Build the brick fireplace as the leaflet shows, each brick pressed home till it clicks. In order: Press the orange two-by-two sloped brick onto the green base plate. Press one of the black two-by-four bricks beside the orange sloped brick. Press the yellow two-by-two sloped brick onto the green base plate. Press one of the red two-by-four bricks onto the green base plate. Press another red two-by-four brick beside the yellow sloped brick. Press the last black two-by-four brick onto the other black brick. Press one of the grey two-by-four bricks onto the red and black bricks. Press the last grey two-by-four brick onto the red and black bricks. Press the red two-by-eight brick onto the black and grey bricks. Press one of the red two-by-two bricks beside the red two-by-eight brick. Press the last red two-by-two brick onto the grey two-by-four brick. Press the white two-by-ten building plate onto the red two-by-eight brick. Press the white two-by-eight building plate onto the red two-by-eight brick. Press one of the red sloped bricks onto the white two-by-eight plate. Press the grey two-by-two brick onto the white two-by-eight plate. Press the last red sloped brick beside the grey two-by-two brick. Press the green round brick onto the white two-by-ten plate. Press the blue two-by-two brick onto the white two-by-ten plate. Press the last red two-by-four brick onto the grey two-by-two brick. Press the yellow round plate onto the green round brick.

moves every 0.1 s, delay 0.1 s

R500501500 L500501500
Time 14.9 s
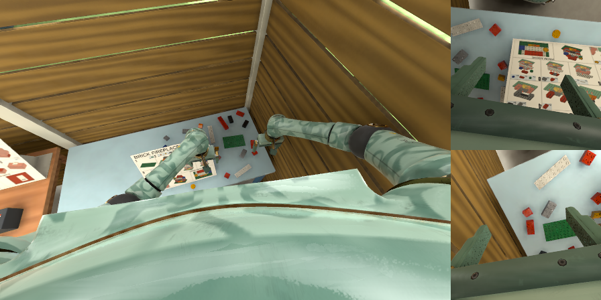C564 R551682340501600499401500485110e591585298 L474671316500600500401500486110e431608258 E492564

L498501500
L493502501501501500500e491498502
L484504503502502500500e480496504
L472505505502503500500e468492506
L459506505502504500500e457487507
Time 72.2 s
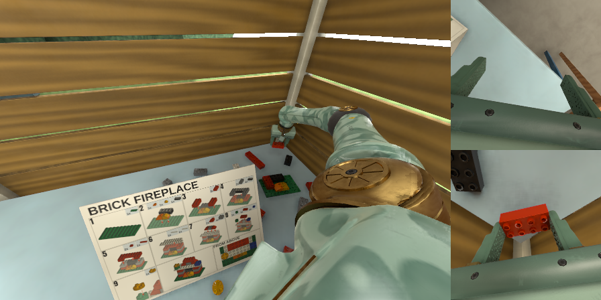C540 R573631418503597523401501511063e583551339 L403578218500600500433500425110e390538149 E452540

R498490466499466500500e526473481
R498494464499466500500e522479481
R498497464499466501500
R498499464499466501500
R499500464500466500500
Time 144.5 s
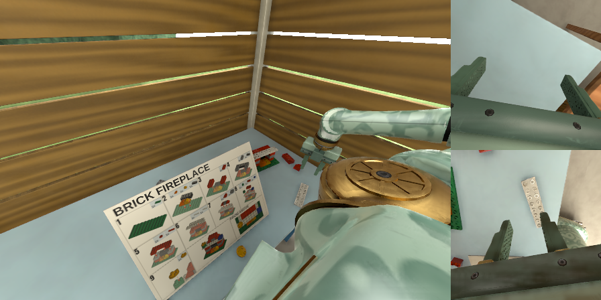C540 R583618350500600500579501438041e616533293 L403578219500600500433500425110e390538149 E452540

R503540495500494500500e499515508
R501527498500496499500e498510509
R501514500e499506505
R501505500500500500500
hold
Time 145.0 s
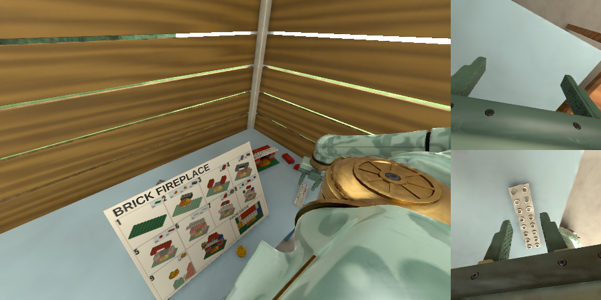C540 R584633348500600500583500444041e616538296 L403578218500600500433500425110e390538149 E452540

hold
R494509492
R489517486
R492517490
R497514497
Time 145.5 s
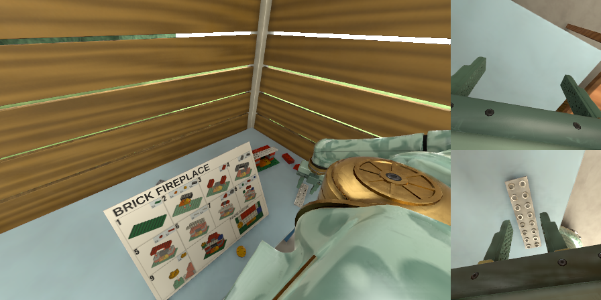C540 R581637345500600500583500444041e615539298 L403578219500600500433500425110e390538149 E452540

R500510500
R500506500
R500503499
R500502499
hold
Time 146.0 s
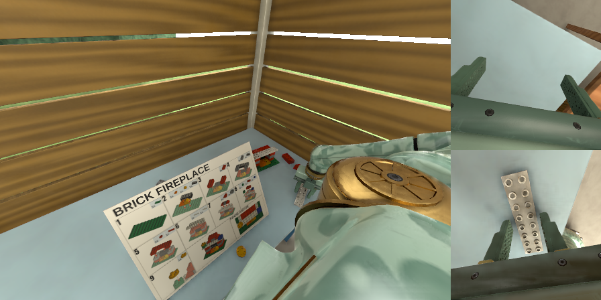C540 R581641344500600500583500444041e615540299 L403578218500600500433500425110e390538149 E452540

hold
R501501500500501500500
R501501500500501500460
hold
hold
hold
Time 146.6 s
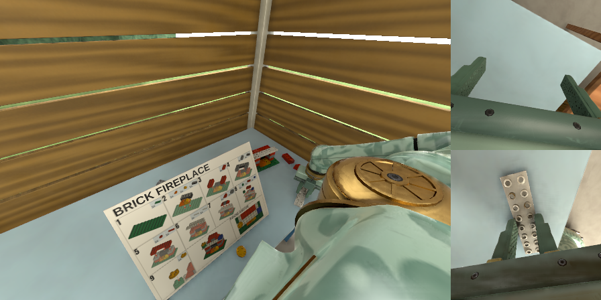C540 R581641344500600500583500444025e615540299 L403578218500600500433500425110e390538149 E452540

R500501500
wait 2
R499484502500502500500e503496491
R497466505500505500500e504488487
R492457512500507500500e501485495
R486457521500509500500e497486507
R480463531499510500500e492491521
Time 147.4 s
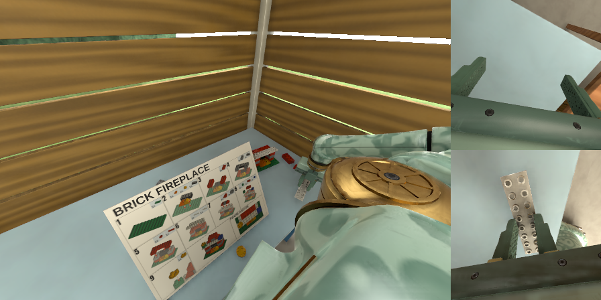C540 R579629347500600501579500438025e615537296 L403578219500600500433500425110e390538149 E452540

R475473538499509500500e487498533
R471483543500509500500e482504541
R470490545500510500500e479507542
R470495547501510501500e476510541
R470499546501509500500
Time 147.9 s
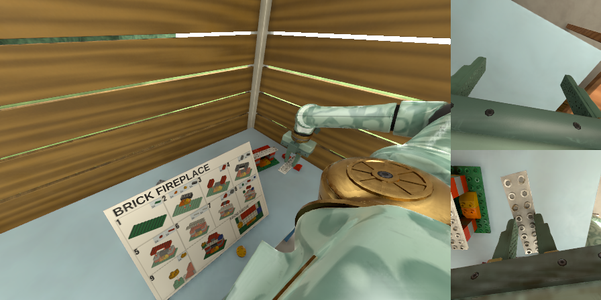C540 R566615368500600499566499425025e608536314 L403578218500600500433500425110e390538149 E452540

R470500546501509500500
R470501546501509500500
R471503545501509500500
R472506542501509500500
R481512530501507500500
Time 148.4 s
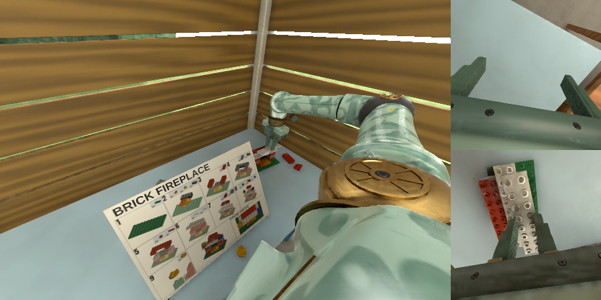C540 R548614395500600499551499414025e585544338 L403578218500600500433500425110e390538149 E452540

R490515517501504500500
R497511507
R500504502
hold
hold
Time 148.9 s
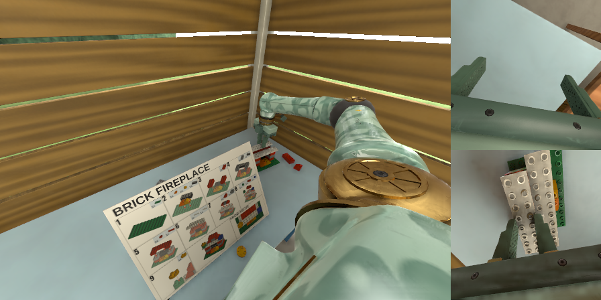C540 R544619402500600500547500411025e580547341 L403578218500600500433500425110e390538149 E452540

R500508500500501499500
R500514501
R500512501
R500507500
hold
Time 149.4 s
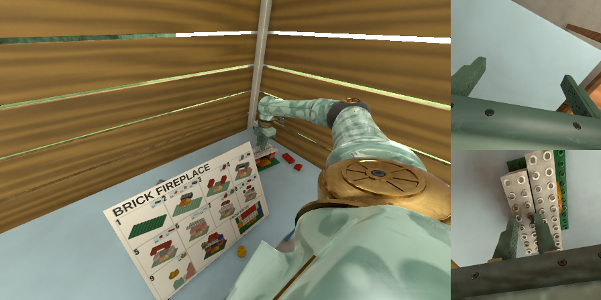C540 R544623402501600500546500411025e579548342 L403578218500600500433500425110e390538148 E452540

R501501498
R501502499
R501503499
hold
hold
R500502500500500500510
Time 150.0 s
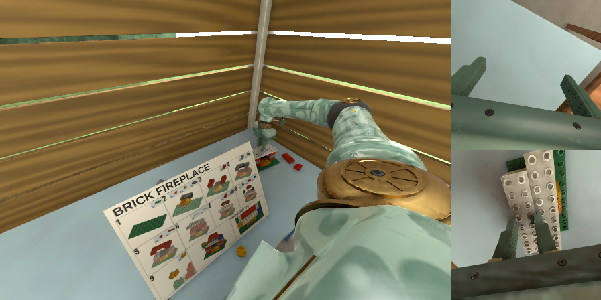C540 R544624401501600500546500411025e579548342 L403578218500600500433500425110e390538149 E452540

R500502500500500500506
hold
hold
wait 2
R500498500
R500495500
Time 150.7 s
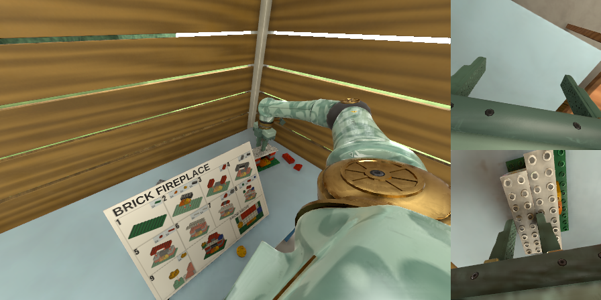C540 R544624401501600500546500411031e579548342 L403578218500600500433500425110e390538149 E452540

R501496499
hold
R500501500
hold
R500501500500500500477
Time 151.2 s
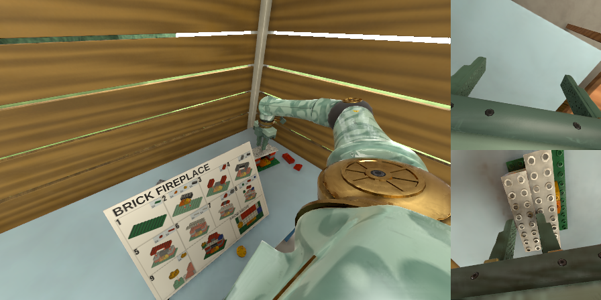C540 R544622401501600500546500411031e579548341 L403578218500600500433500425110e390538149 E452540

hold
hold
hold
hold
R501503499
R501506500
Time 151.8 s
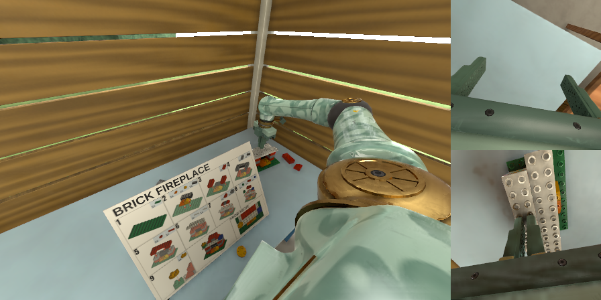C540 R544622401500600500546500411006e579548341 L403578218500600500433500425110e390538149 E452540

R501508500
R500509500
R500512500
R500516500
R500519500
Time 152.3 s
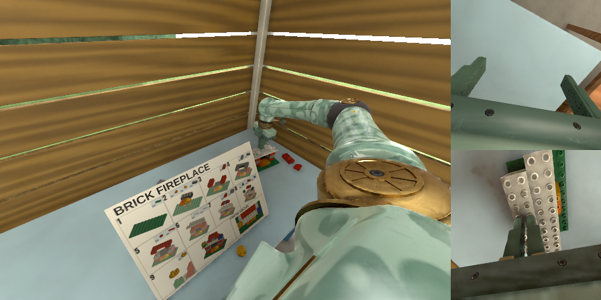C540 R544624402500600501546501411006e579548343 L403578219500600500433500425110e390538150 E452540

R500522500499500500500
R500526500
R500527500
R501505503499500500500
L501501505
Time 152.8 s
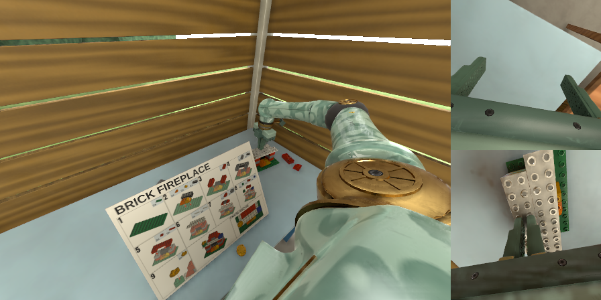C539 R544624403500600501546501411006e579549344 L403579219500600500433500425110e390538150 E452540

hold
hold
R500505500
R500504500
R500503500
R500502500
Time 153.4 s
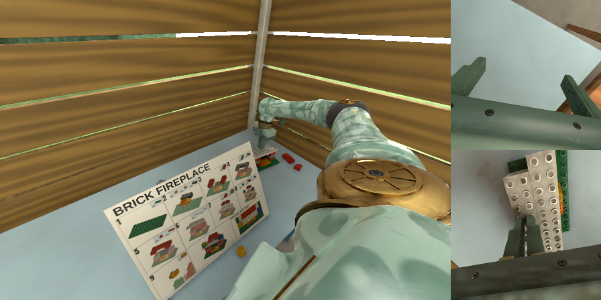C540 R544624402500600500546500411005e579548342 L403578218500600500433500425110e390538149 E452540

R500501500
R502494499500503500500
R506481498500509500500
R515471494500515501500
R530472488500522501500
R542479483500526500500
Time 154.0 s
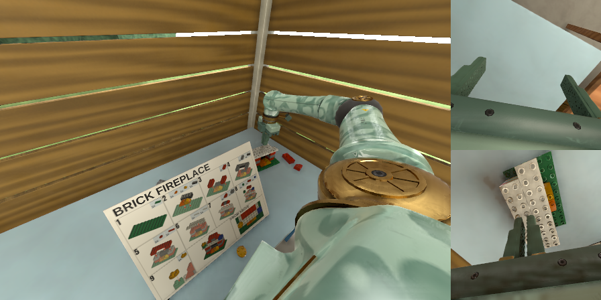C540 R551614400500600501525501403006e586544337 L403578218500600500433500425110e390538149 E452540

R548488481499527500500
R550496480499527500540
R551502480499527500540
R549510480500527501540e522491475
R546520482500527501510
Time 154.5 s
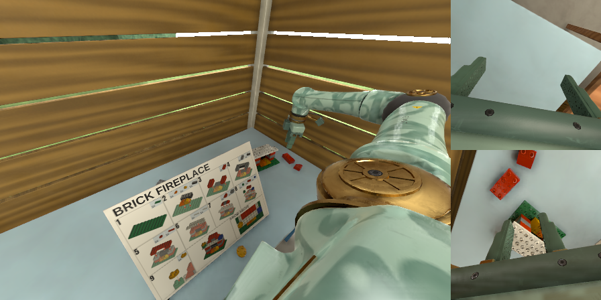C540 R578612389500600501474501403047e601537323 L403578218500600500433500425110e390538149 E452540

R539530485499526500500
R529539489499526500500
R518541493500522500500
R509534496500516500500
R503522499500510500500
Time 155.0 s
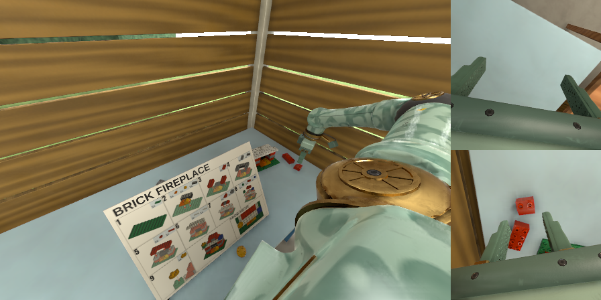C540 R591630384499600500436500423048e602538323 L403578218500600500433500425110e390538149 E452540

R501511500
hold
hold
R498508500
R497515500500499500500
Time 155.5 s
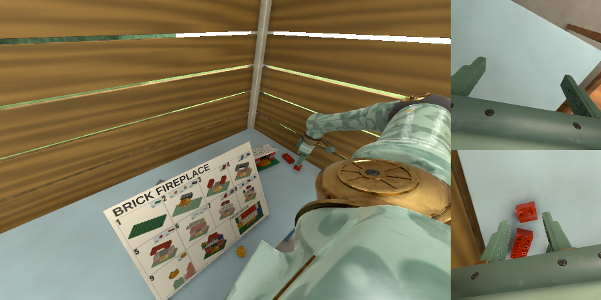C540 R592633384500600500433500426048e601538324 L403578218500600500433500425110e390538149 E452540

R498517500
R500516500
R500512500
R500508499
hold
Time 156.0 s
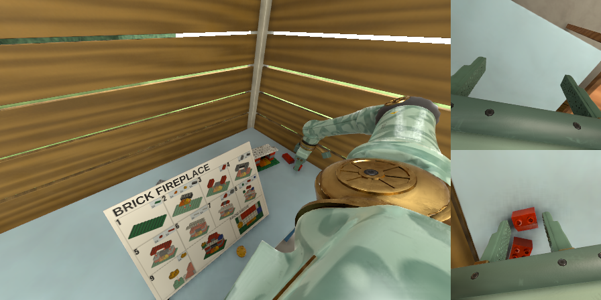C540 R591641384500600500434500425048e598541327 L403578218500600500433500425110e390538149 E452540

hold
R500501500500500500460
R500501500500500500460
R500501500500500500466
hold
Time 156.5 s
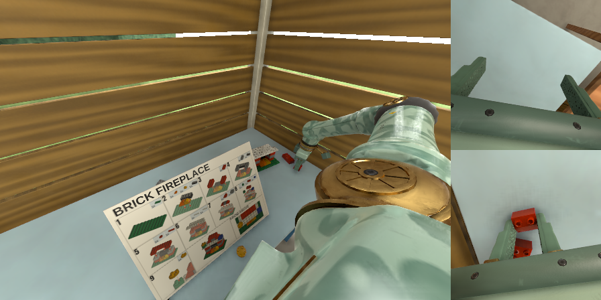C540 R591641384500600500434500425031e598541327 L403578218500600500433500425110e390538149 E452540

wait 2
R501487499500502500500
R501474500500506500500
R500469501500514500500
R498470502500521500500e508492490
R497468506499527500500e505494493
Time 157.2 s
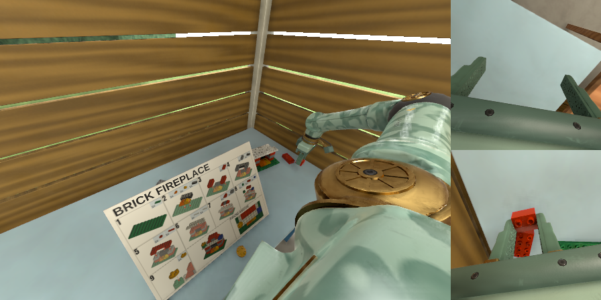C540 R591630384500600501423501436031e601538324 L403578219500600500433500425110e390538149 E452540

R495467512499530501500e501495497
R491472519500531501500
R488478526500532500500
R485488531500532500500
R482496533500532500500
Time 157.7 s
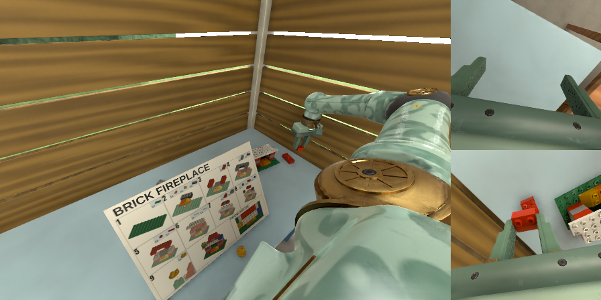C540 R585614396500600500400500494031e597538328 L403578218500600500433500425110e390538149 E452540

R477500530500532500500
R472501526500532500500
R467501518501532500500
R463501509501532500500
R462501501500531501500
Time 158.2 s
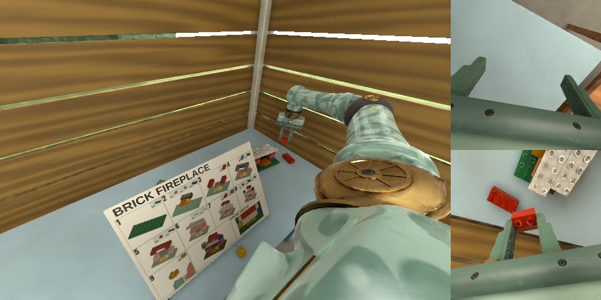C540 R569614408500600500414500551031e585545338 L403578218500600500433500425110e390538149 E452540

R462502496500531501500
R465504494500529501500
R469507495500526501500
R479511497500520501500
R489514498500513500500
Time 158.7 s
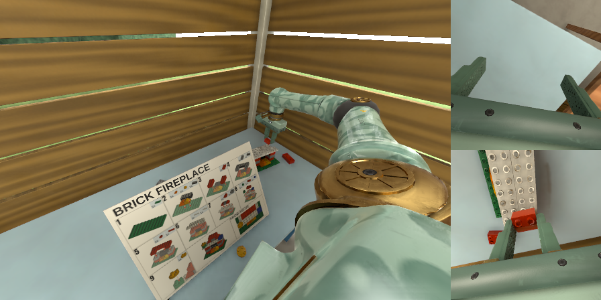C540 R553616406500600501447499585031e582547340 L403578218500600500433500425110e390538149 E452540

R496510498500506500500
R499504499
hold
hold
R501505500
R501508500
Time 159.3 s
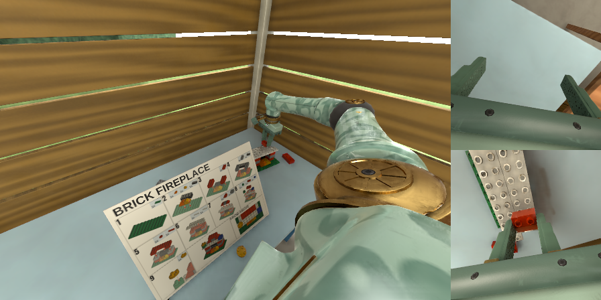C540 R551619405500600501454499589031e580548341 L403578218500600500433500425110e390538149 E452540

R501508500
R500505500
R500504500
R500503500
R500502499
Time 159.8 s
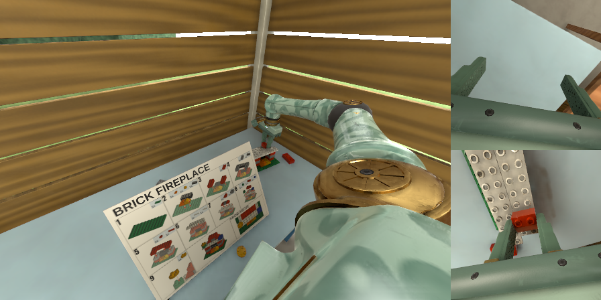C540 R551622405500600501454499589031e580549341 L403578218500600500433500425110e390538149 E452540

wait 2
R500501500
R500502500
R500504500500500499500
R500507500500501499500
R500510500 L500501500
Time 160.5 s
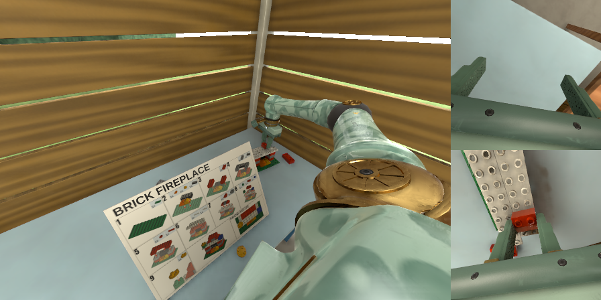C540 R551623405500600501454500589031e580549341 L403578219500600500433500425110e390538149 E452540

R500511500
hold
R500510500
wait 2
R500508500
R500507500
R500506500
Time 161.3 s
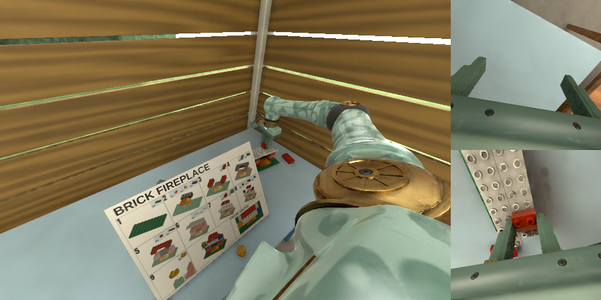C540 R551624406501600501455500589031e579550342 L403579219500600500433500425110e390538149 E452540

R500504500
R500503500
R500502500500500500513
hold
hold
hold
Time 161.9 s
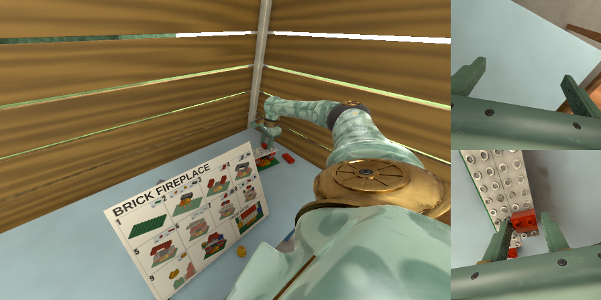C540 R551624405501600501455500589044e579550341 L403578218500600500433500425110e390538149 E452540

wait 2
R497489498499499500500
R490479496499499501500
R475484490500498501500
R459495485500497500500
R452501483500497500500e488501507
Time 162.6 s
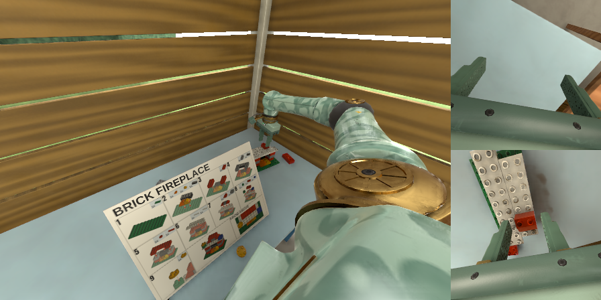C540 R545618403500600500453500588044e580548341 L403578218500600500433500425110e390538149 E452540

R452502483500497500504
R453501483500497500500
R456501484500497500500
R465501487499497501500
R475501491499498501500
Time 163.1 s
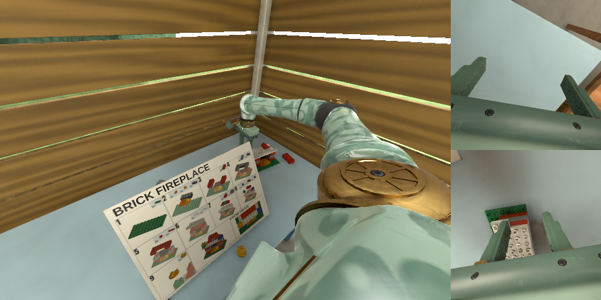C540 R520618394501600501448500585048e572550345 L403578218500600500433500425110e390538149 E452540

R487501495
hold
hold
hold
B499498503
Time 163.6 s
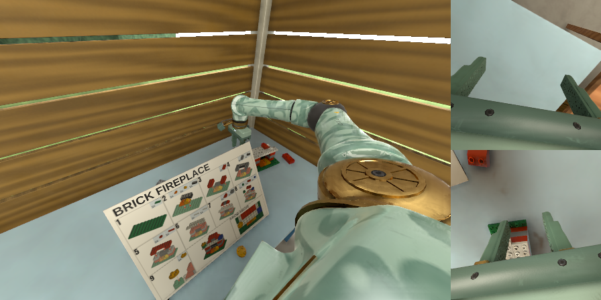C540 R513618392500600500446500584048e569551346 L403578218500600500433500425110e390538149 E452540

B497494512
B494487525
B492480538
B490473549
R500501500 B488468558
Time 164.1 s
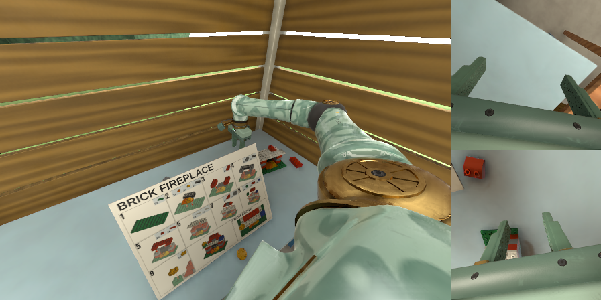C540 R513618392500600500446500584048e569551346 L403578218500600500433500425110e390538149 E452540

B486464567
B485461572
B484460575
B485459576
B486461572
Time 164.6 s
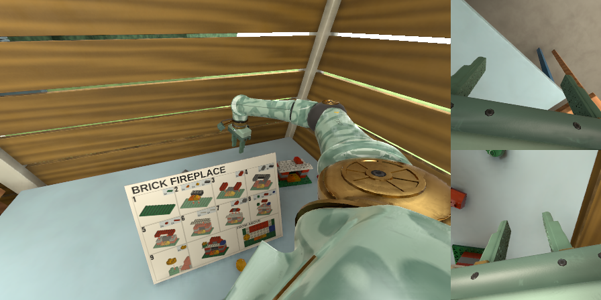C540 R513618392500600500446500584048e568551347 L403578218500600500433500425110e390538149 E452540

B486464568
B487468561
B489472552
B491477542
B493484529
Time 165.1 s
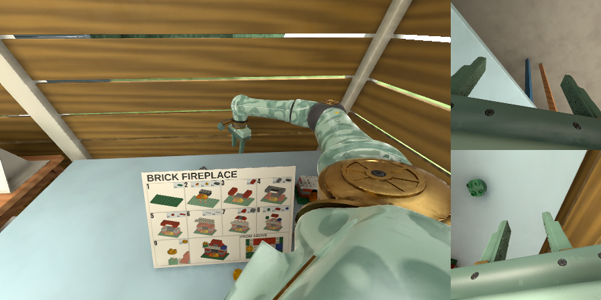C540 R513618392500600500446500584048e568551346 L403578218500600500433500425110e390538148 E452540

B496491516
hold
hold
hold
hold
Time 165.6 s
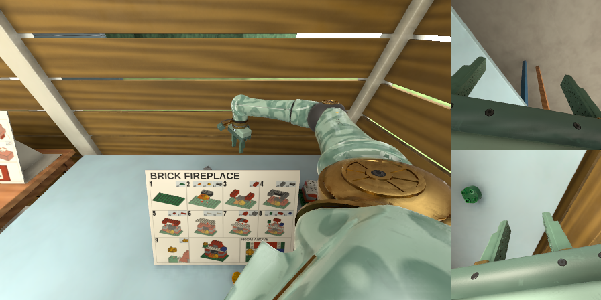C540 R513618392500600500446500584048e569551346 L403578218500600500433500425110e390538149 E452540

hold
R486501494500499500500
R470502489500498500500
R460503485500498500500
R455505483500498500500
